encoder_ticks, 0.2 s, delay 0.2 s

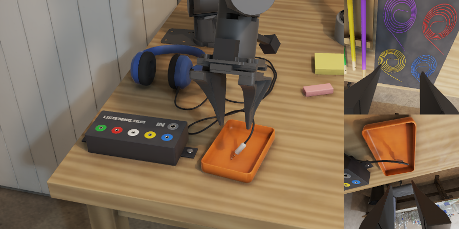R joints 24 14 101 38 102 25, 440 -153 80, 50 -1 -87, 7 100 3, 38. L joints 1 26 75 81 90 0, 397 294 114, -2 -1 -100, 1 100 -1, 75. Camera 1100 9 567, -76 -30 -57, -32 95 -8
2316,2202,3195,2482,3206,2332,38,2056,2339,2901,2964,3066,2047,75

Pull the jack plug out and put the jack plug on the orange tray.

2305,2223,3018,2681,3182,2331,38,2056,2339,2901,2964,3066,2047,75
